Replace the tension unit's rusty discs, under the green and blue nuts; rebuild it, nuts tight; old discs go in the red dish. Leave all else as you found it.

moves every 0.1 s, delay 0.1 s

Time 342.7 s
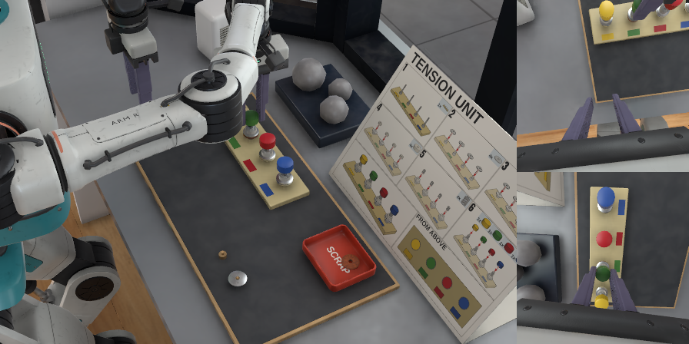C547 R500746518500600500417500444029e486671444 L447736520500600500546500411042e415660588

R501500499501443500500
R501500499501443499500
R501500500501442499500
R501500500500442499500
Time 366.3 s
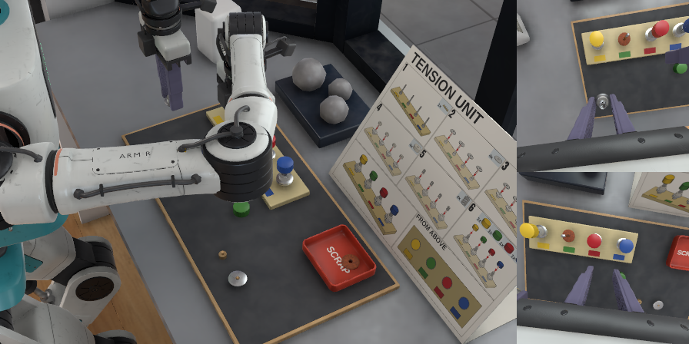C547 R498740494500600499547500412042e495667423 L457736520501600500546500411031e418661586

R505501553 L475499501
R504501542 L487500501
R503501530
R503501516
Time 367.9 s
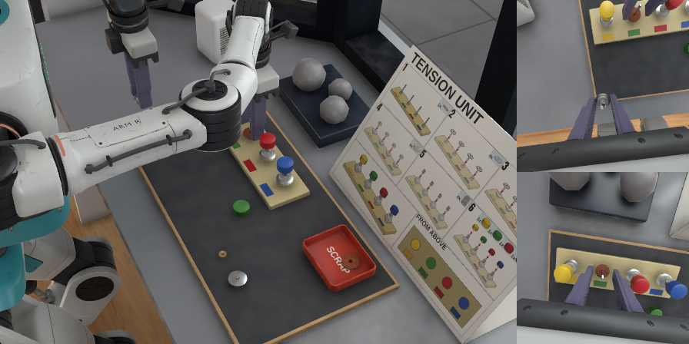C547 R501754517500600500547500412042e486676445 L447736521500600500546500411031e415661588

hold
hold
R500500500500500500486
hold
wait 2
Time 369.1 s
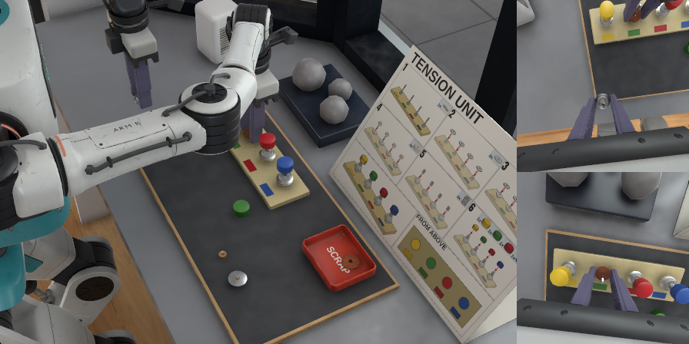C547 R501755517500600500547500412031e486676445 L447736521500600500546500411031e415661588

R500479500
R500475500
R500474500
R501478499
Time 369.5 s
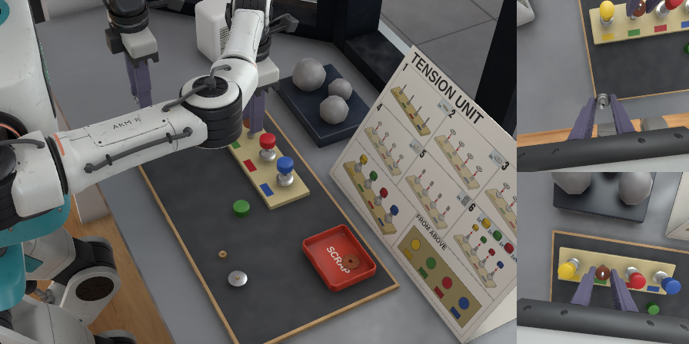C547 R501746517501600500547500412031e487671444 L447736521500600500546500411031e415661588

R504485490
R509490480
R515495466
R520499456
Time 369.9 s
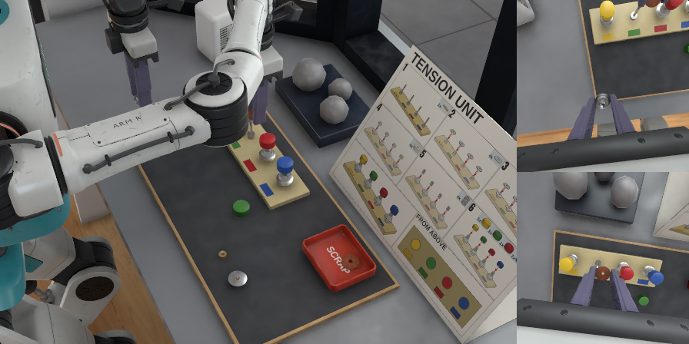C547 R504739511501600500547500412031e491668434 L447736521500600500546500411031e415661588

R522500452
R522500451
R522500451
R522500452
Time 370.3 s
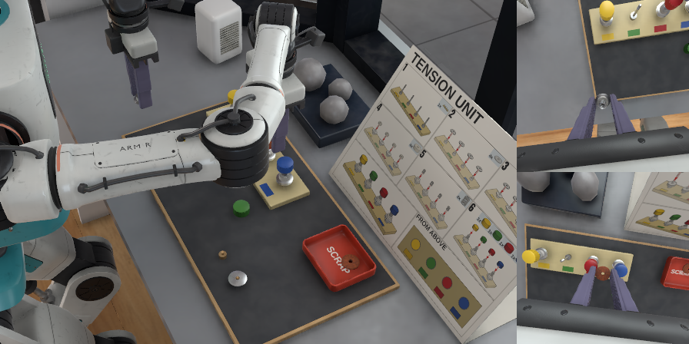C547 R513739489501600501547500412031e497668413 L447736521500600500546500411031e415661588

R522500452
R522500451
R522500451
R522501452e495498463
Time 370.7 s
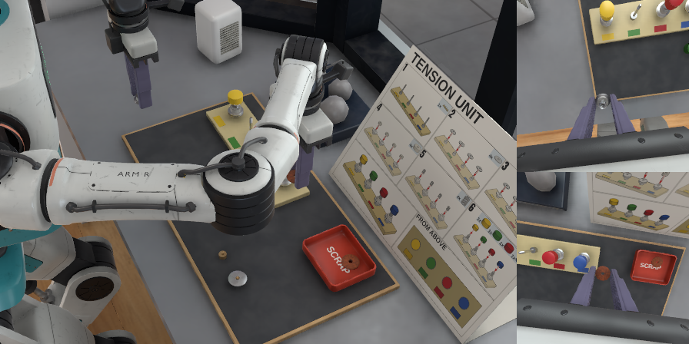C547 R523739468500600500547500412031e497668395 L447736521500600500546500411031e415661588

R521501452e493497464
R521504455500501500500e492499468
R516516465
R510527478
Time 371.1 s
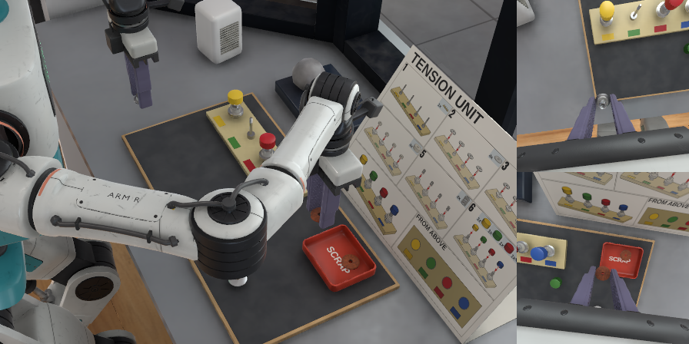C547 R532741447500600501546501411031e494668382 L447736521500600500546500411031e415661588

R505530490
R502526497
R500515500
hold
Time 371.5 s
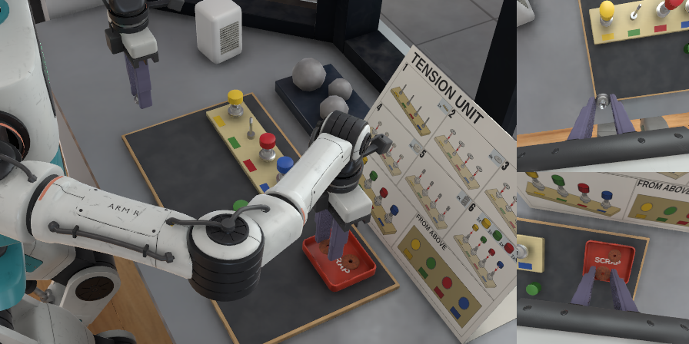C547 R534753443500600500546500411031e493673381 L447736521500600500546500411031e415661588

hold
hold
R501509501
R502518501
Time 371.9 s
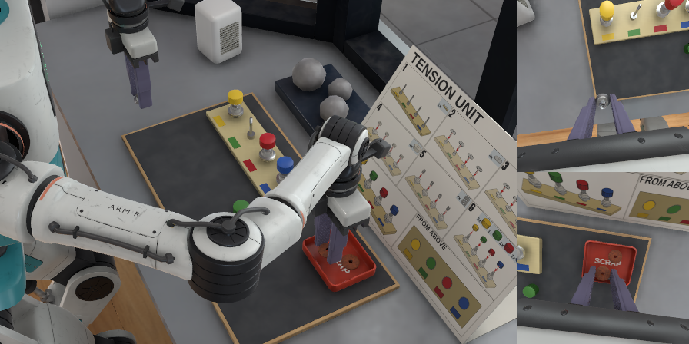C547 R534754443500600500546500411031e494674381 L447736521500600500546500411031e415661588

R501516501
R500508501500500499510
R500503500500500499507
hold
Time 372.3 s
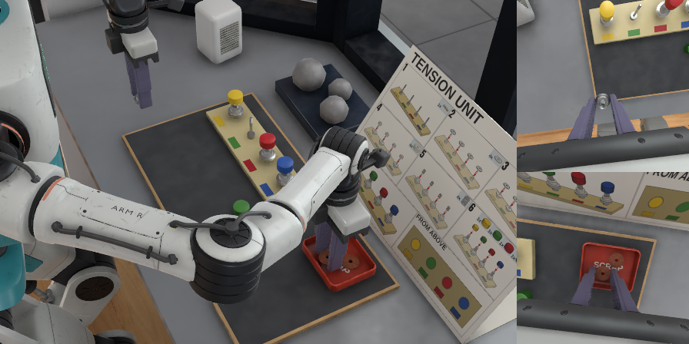C547 R534759443500600500546500411031e494676382 L447736521500600500546500411031e415661588

hold
hold
hold
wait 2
R500495500
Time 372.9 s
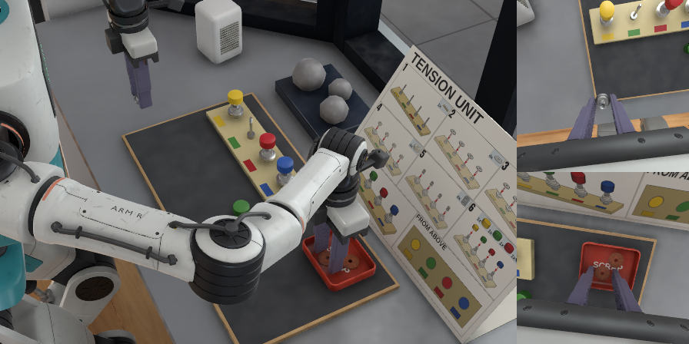C547 R534760443501600500546500411038e494676382 L447736521500600500546500411031e415661588

R500490500
R500487500
R498486500500500501504
R491486498
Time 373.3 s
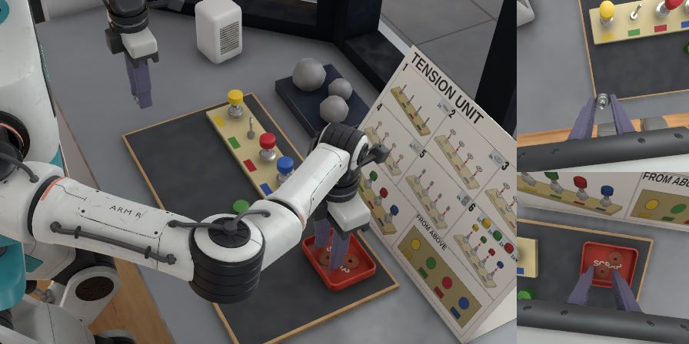C547 R534755443501600500546500411038e494673381 L447736521500600500546500411031e415661588

R483488495
R470494490
R458498487
R452500485
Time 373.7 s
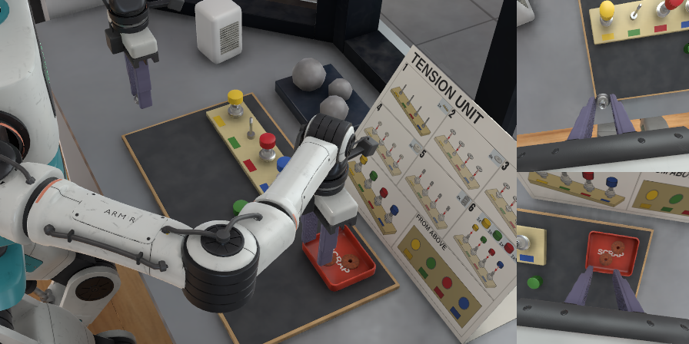C547 R524751440500600500546500411042e490672372 L447736521500600500546500411031e415661588

R451500485
R452501485e487497478
R455502486
R467504490
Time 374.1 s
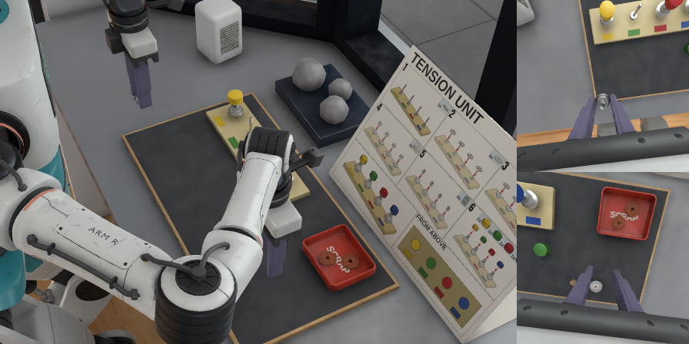C547 R502751434501600500546500411042e484671361 L447736521500600500546500411031e415661588

R481506494
R492504498
hold
R499501500
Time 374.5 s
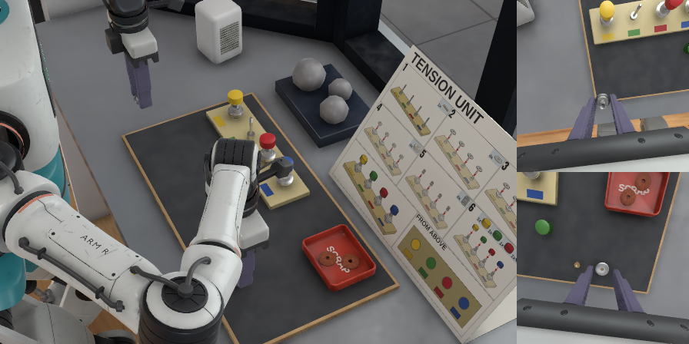C547 R495753432500600500546500411042e482672359 L447736521500600500546500411031e415661588

hold
hold
hold
R501509501
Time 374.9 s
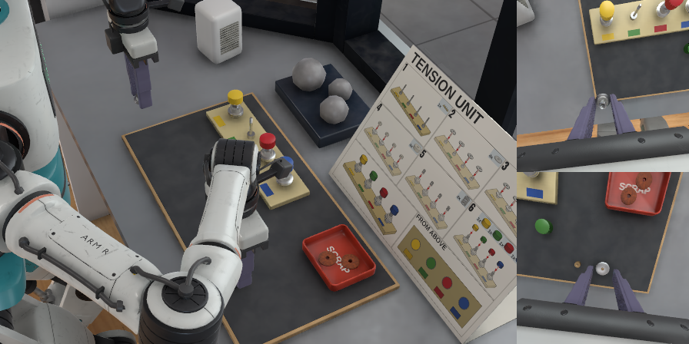C547 R495753432500600500546500411042e482672359 L447736521500600500546500411031e415661588

R501517502499500499500
R500515501
R500508500500500500500
hold
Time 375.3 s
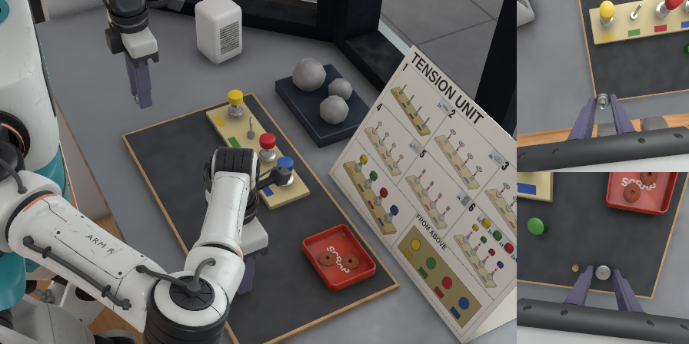C547 R495759432500600500546500411042e483674360 L447736521500600500546500411031e415661588

hold
R500500500500500500486
hold
hold
hold
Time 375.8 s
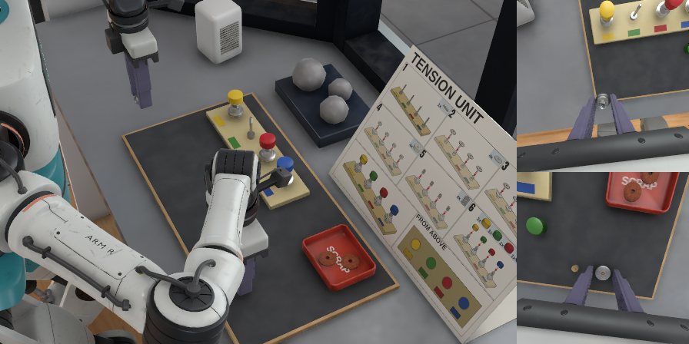C547 R495759432500600500546500411032e483674360 L447736521500600500546500411031e415661588

hold
hold
R500500500500500500496
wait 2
R500492500
R500485502
R501484513
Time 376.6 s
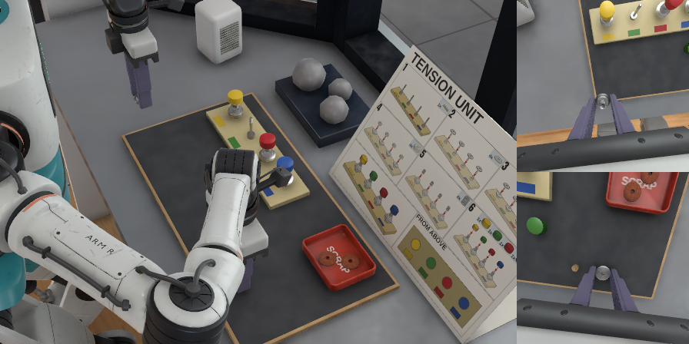C547 R495756432500600500546500411031e483673360 L447736521500600500546500411031e415661588

R502486526
R502484538e520494534
R502482545e521491541
R503480548
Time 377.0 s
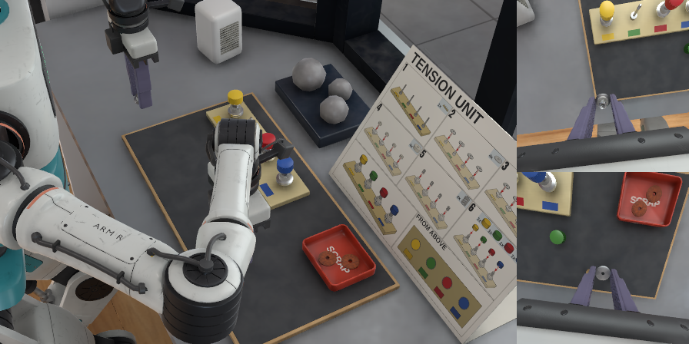C547 R496749445500600499546499411031e491670374 L447736521500600500546500411031e415661588

R503480548501500500500
R502483549
R502486550
R503490551
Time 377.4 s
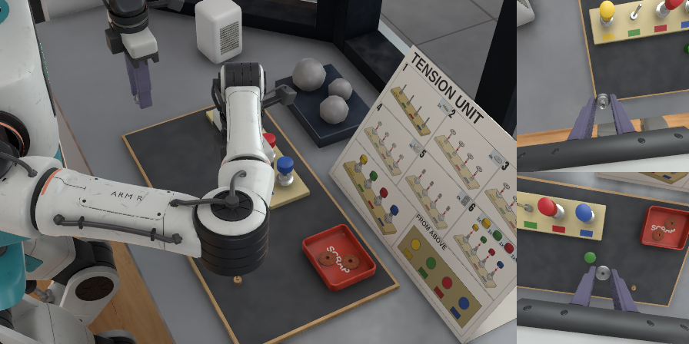C547 R497741467500600499546500411031e497668396 L447736521500600500546500411031e415661588

R503494552
R503497552
R504499552
R504501552
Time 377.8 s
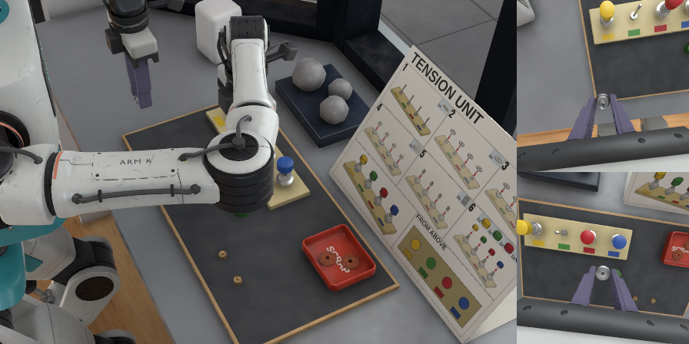C547 R499739490500600499546499411031e496668419 L447736521500600500546500411031e415661588

R503501551
R503501547
R503502540
R503508526
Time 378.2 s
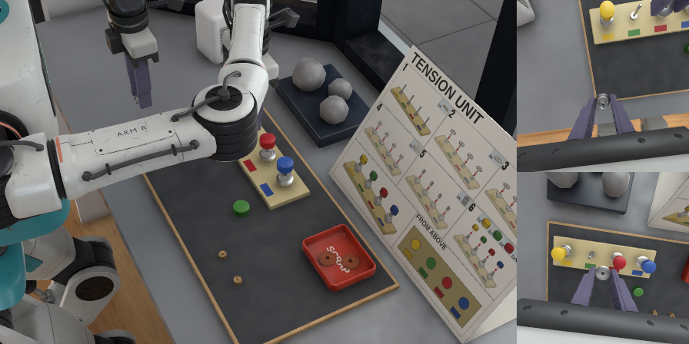C547 R500739512500600499546499411031e489669440 L447736521500600500546500411031e415661588

R503513513
R502512504
R501509501
R501508500
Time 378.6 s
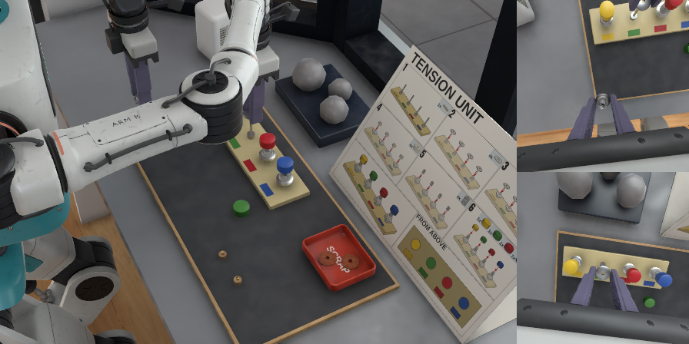C547 R501743517501600500546500411031e487671444 L447736521500600500546500411031e415661588

R500507500
hold
hold
hold
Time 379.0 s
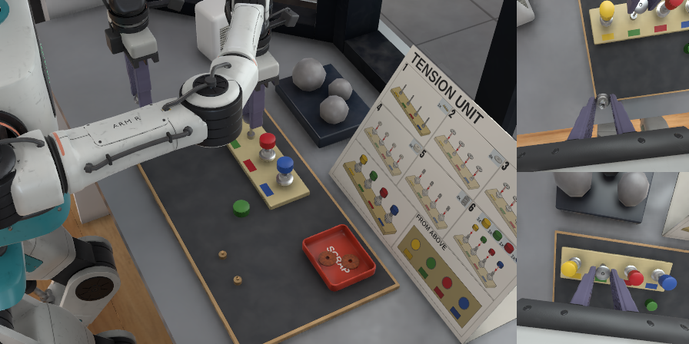C547 R501746517501600500546500411031e487672444 L447736521500600500546500411031e415661588

R501507500
R501515500
R500520500
R500520499
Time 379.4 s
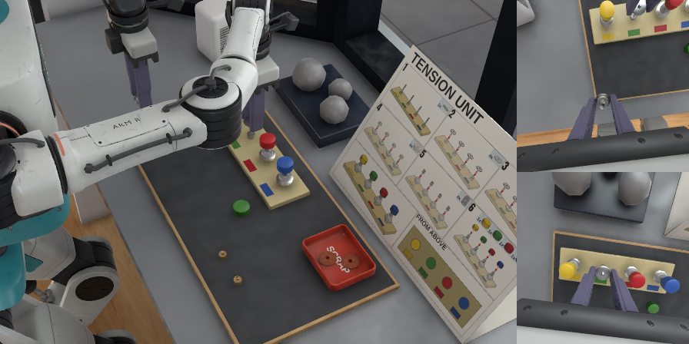C547 R501750517500600500546500411031e486675444 L447736521500600500546500411031e415661588

R500514500
R500508500500500500511
R500503500
hold
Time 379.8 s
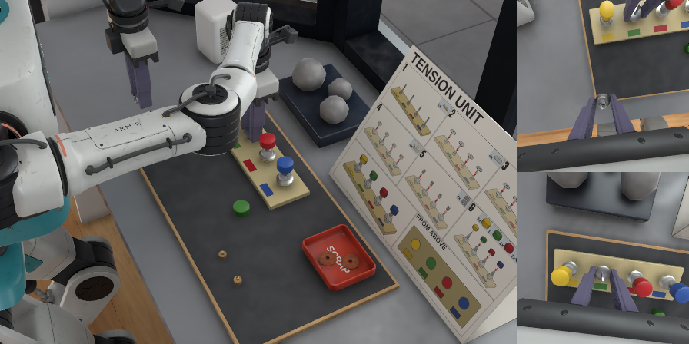C547 R501755517500600500546500411031e486677445 L447736521500600500546500411031e415661588

hold
R500500500
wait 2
R500488500
R500476500
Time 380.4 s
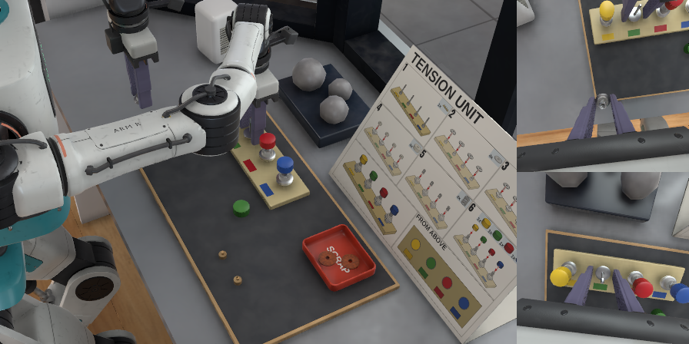C547 R501755517500600500546500411042e486676444 L447736521500600500546500411031e415661588

R500469500
R500468499
R499475493
R498486484
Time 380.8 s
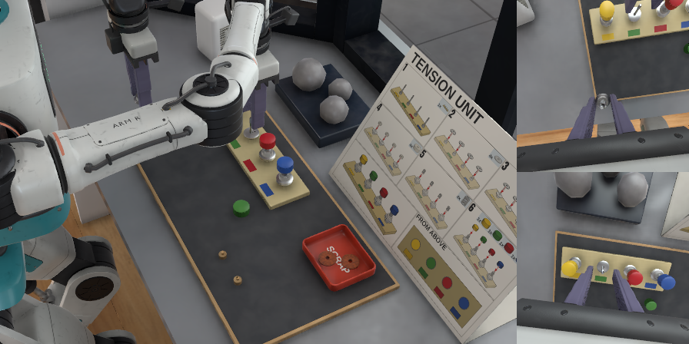C547 R501741517501600500546500411042e488670442 L447736521500600500546500411031e415661588

R498494471
R497498461 L501500500
R496500455 L510500499
R495500453 L521501499
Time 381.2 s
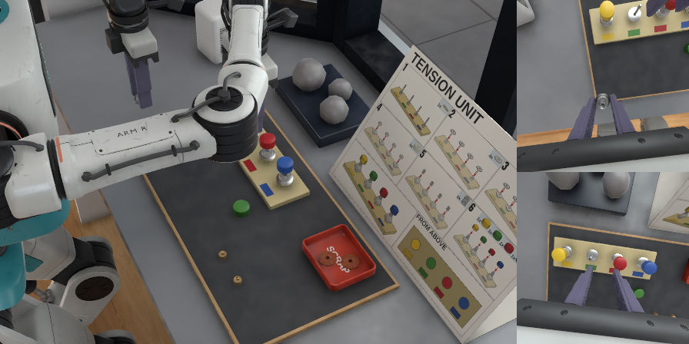C547 R499739503501600500546500411042e495668425 L448736521500600500546500411031e416661588

R496500453 L535503498
R496501453 L546503498
R496504455e502497457 L551503498e525500484
R496508459 L552503497e526500481
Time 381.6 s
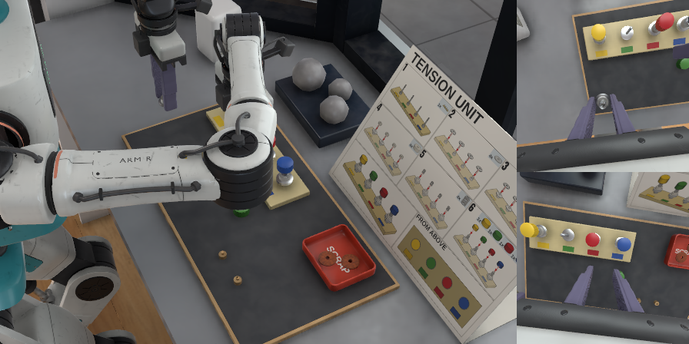C547 R497739482501600501546500411042e497667404 L465737520499600500546501411031e426662581

R497520471 L553503497e526501479
R498531485 L553504497
R499530494 L551504498
R500522498 L545504498
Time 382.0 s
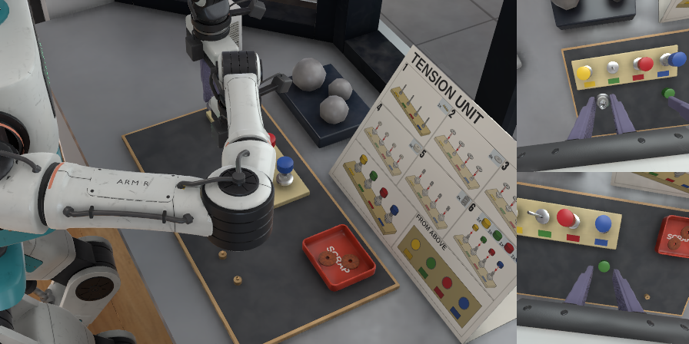C547 R496749471500600500546500411042e497672397 L488739518499600500546501411031e438663571

R500512500 L531507499
L517511500
L507511500
L502508499
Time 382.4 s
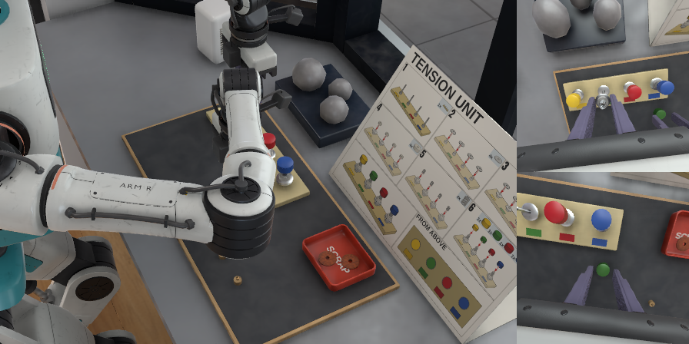C547 R496753471500600500546500411042e497674397 L500742518500600500546500411031e442666566

L500507500
L499507500
hold
L500501500
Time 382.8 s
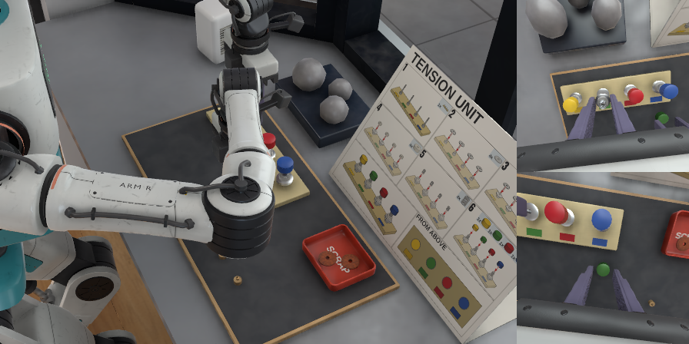C547 R496753471500600500546500411042e497674397 L500745518500600500546500411031e443667566

hold
hold
R500510499 L500504500
R500519499 L500509500
R500516500 L500511500
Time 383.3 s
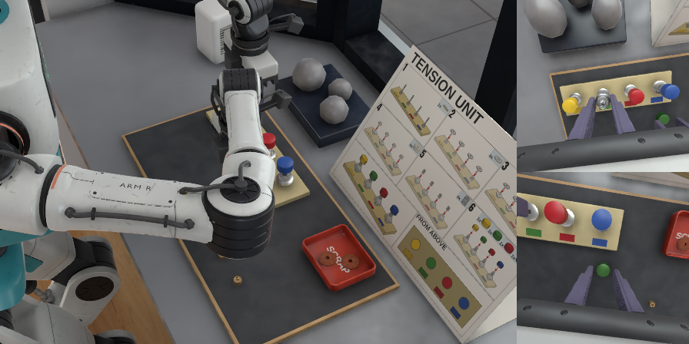C547 R496756471500600500546500411042e497676398 L500747518500600500546500411031e443668565

R500509500 L500511500
L500512500
L500512500
L500509500
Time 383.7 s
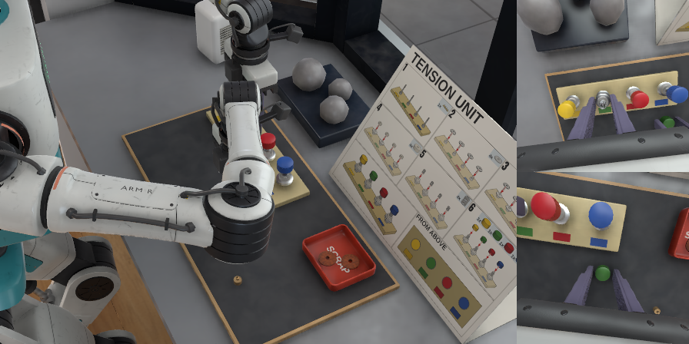C547 R496760471500600500546500411042e497677398 L500752518500600500546500411031e443671565

L500506500
L500503500
hold
R500500500500500500483 L500500500500500500511
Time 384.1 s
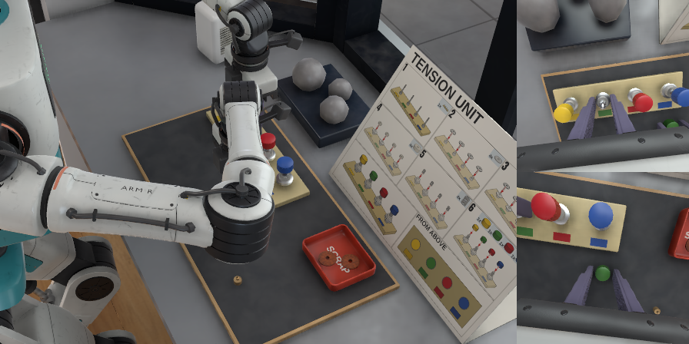C547 R496760471500600500546500411042e497677398 L500754518500600500546500411031e443672565

hold
hold
hold
hold
hold
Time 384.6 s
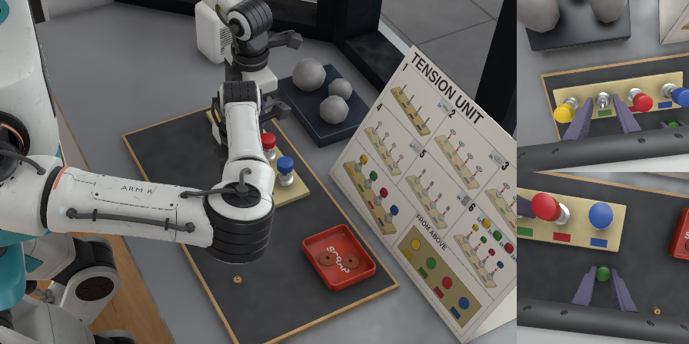C547 R496760471500600500546500411029e497677398 L500754518500600500546500411042e443672565

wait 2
L500490500
L500478500
L500471500
L499470500
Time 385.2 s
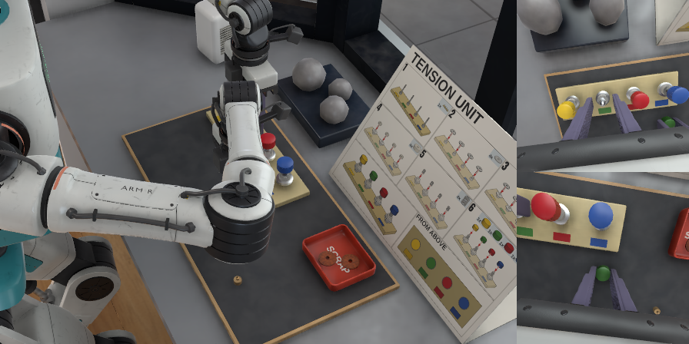C547 R496760471500600500546500411029e497677398 L500748518500600500546500411042e443668566

L494475501
R500499500 L486482501
R500492500 L472490502
R501485502500499500500 L459496502e479491522
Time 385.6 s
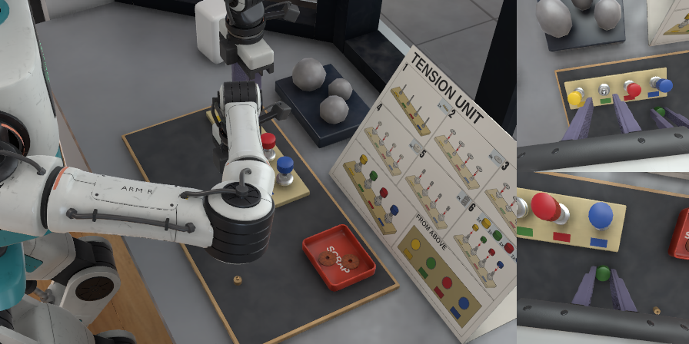C547 R496759471500600500546500411029e497676398 L495738518501600500546500411042e439663570

R501482510500494500500 L452498502
R501481520500488500500 L450498502
R502476530500485500500 L449498503
R503472536500485500500 L449498503
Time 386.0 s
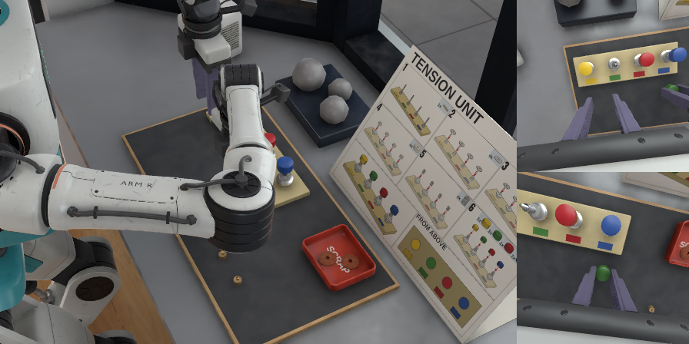C547 R497751477500600500557500418029e497672405 L474737519501600500546500411042e427661580

R504473540500485499500 L450498502
R504479543500485499500 L452498502
R504486547500485500500 L462499502
R504493547501486500500 L474500501
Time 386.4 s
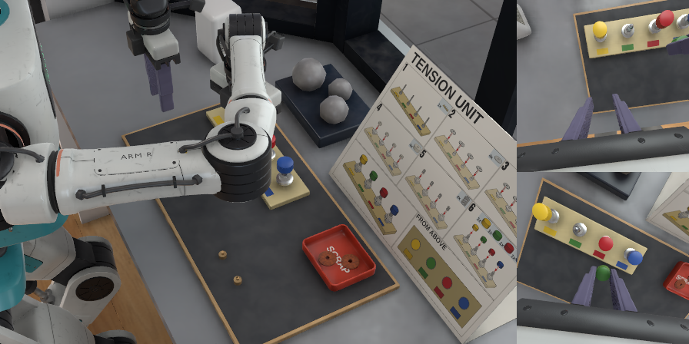C547 R498740496500600499575499433029e495668424 L452736520501600500546500411042e417661587

R504497545501486499500 L487500501
R504500540501485499500 L496500500
R503506529501485499500 L499500500
R502511516501487499500
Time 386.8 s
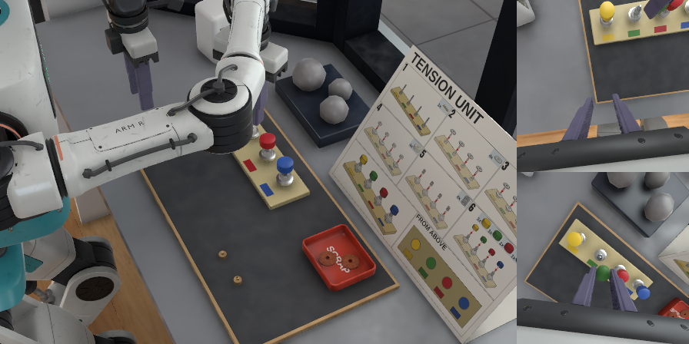C547 R500739514500600499588500452029e488669442 L447736521500600500546500411042e415661588

R502511506501492499500
R501509502
R500509500
R500509499500500500500
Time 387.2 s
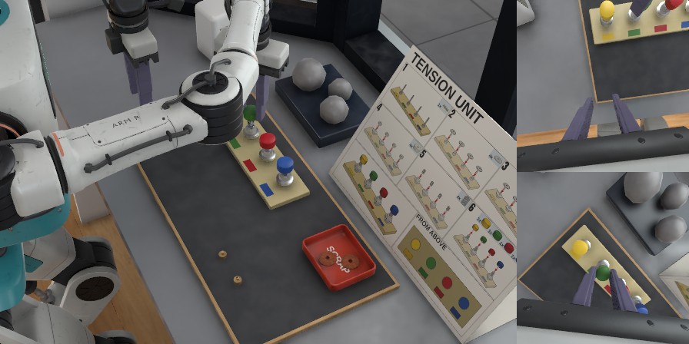C547 R501743517501600500592499461029e487672444 L447736521500600500546500411042e415661588

R500506499
hold
hold
R501502500500524500500
